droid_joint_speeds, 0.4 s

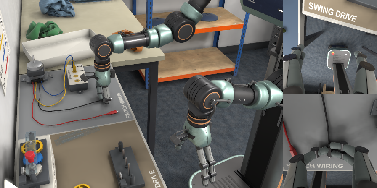R joints 32 6 59 5 -91 94, 584 -291 2, 0 0 -100, -13 -99 0, 4, tips 0 -12 130, 12 8 130, -12 10 131. L joints 18 -8 92 -8 -110 90, 506 189 67, 0 0 -100, 0 -100 0, 126, tips 0 75 145, 12 -74 147, -12 -74 147. Torso joints 767. Base. Camera 932 680 724, -39 -73 -56, -89 46 1

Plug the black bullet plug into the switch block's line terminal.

[-0.15, 0.02, 0.30, 0.01, 0.00, 0.02, 1.00, 0.000, 0.000, 0.000, 0.000, 0.000, 0.000, 0.000, 0.000, 0.000, 0.00, 0.00, 0.00, 0.00, 0.00, 0.00, 0.00, 0.000, 0.000, 0.000, 0.000, 0.000, 0.000, 0.000, 0.000, 0.000, 0.000, 0.000, 0.000, 0.000]
